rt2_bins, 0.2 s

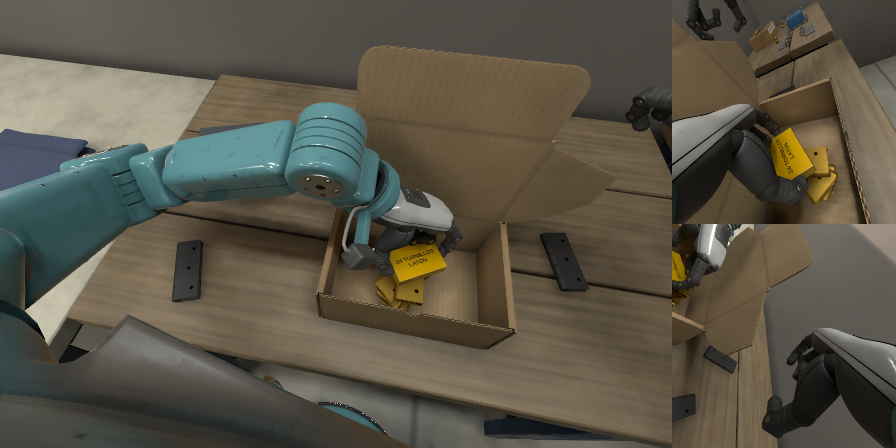R 539 -201 222, 42 4 -91, 41 89 22, 34, tips 15 13 109, 15 81 111, 7 44 74. L 378 9 78, -13 -11 -98, -66 75 0, 42, tips 16 -10 121, 15 -89 121, 6 -45 62. Base. Head 23 57. Camera 149 27 487, 50 21 -84, 39 -92 0

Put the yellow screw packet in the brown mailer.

0 128 128 128 128 128 128 165 128 128 128 128 128 128 128 128 128 128 127 120 128 129 130 184 128 128 128 128 128 128 128 128 128 128 128 128 128 128
